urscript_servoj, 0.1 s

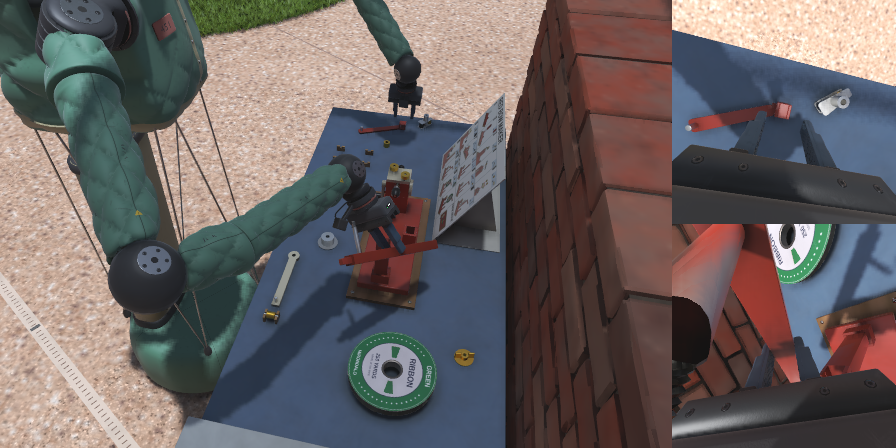R joints 60 53 -85 117 23 -82 -1, 748 -266 221, 60 -24 -76, -73 20 -65, 28. L joints 78 62 -117 96 65 -63 136, 681 535 69, 0 25 -97, 100 -1 0, 47. Torso joints 863. Base. Camera 800 -1126 1131, -15 70 -70, 98 22 0
servoj([1.0461, 0.9202, -1.4917, 2.0472, 0.4075, -1.4247, -0.0098]) # right
rq_move(191) # right
servoj([1.3645, 1.0847, -2.0444, 1.6820, 1.1413, -1.1078, 2.3729]) # left
rq_move(145) # left
set_torso([0.863])
set_base([0.000, 0.000, 0.0000])

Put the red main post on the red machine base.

servoj([1.0889, 0.8988, -1.5310, 2.0442, 0.3889, -1.4092, -0.1414]) # right
rq_move(255) # right
servoj([1.3638, 1.0850, -2.0447, 1.6824, 1.1402, -1.1066, 2.3740]) # left
